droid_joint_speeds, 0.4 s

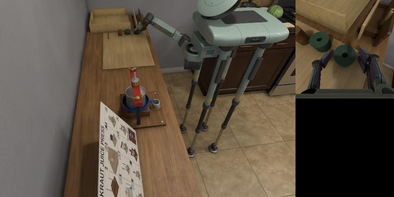R joints 105 80 -64 83 -128 75 31, 535 -686 42, 35 -61 -71, -87 -50 0, 78. Torso joints 611. Base. Camera 709 1066 907, -11 -69 -71, -99 15 1

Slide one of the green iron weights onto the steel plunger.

[0.00, 0.00, 0.00, 0.00, 0.00, 0.00, 0.00, 0.63, 0.000, 0.000, 0.000, 0.000]
